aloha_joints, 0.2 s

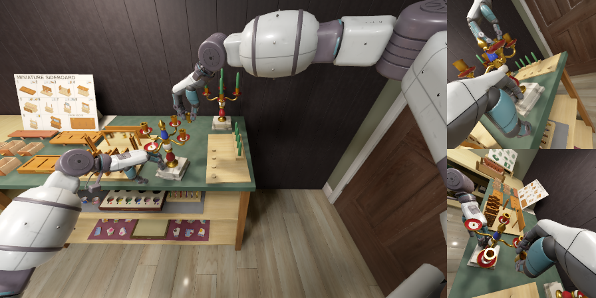R joints 140 47 -111 98 95 -47 13, 805 -152 250, 1 -1 -100, 79 61 0, 14, tips 22 41 153, 34 76 155, 9 75 154. L joints 65 28 -31 94 79 -65 -42, 770 41 43, 13 -34 -93, -30 88 -36, 61, tips 22 -17 153, 30 -99 154, 6 -99 155. Torso joints 418. Base. Head -24 40. Camera 217 -35 561, 71 -32 -64, -41 -91 0
[1.141, 0.497, -0.544, 1.639, 1.385, -1.134, -0.724, 0.51, 0.022, -0.017, 0.153, 0.030, -0.099, 0.154, 0.006, -0.099, 0.155, 2.451, 0.824, -1.943, 1.718, 1.659, -0.813, 0.234, 0.12, 0.022, 0.041, 0.153, 0.034, 0.076, 0.155, 0.009, 0.075, 0.154, 0.418, 0.000, 0.000, 0.000, -0.422, 0.690]

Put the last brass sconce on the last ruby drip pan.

[1.151, 0.492, -0.566, 1.618, 1.368, -1.154, -0.713, 0.48, 0.022, -0.017, 0.153, 0.030, -0.099, 0.154, 0.007, -0.091, 0.155, 2.447, 0.806, -1.892, 1.718, 1.809, -0.847, 0.020, 0.00, 0.023, 0.055, 0.149, 0.032, 0.070, 0.153, 0.009, 0.068, 0.151, 0.417, 0.000, 0.000, 0.000, -0.422, 0.690]
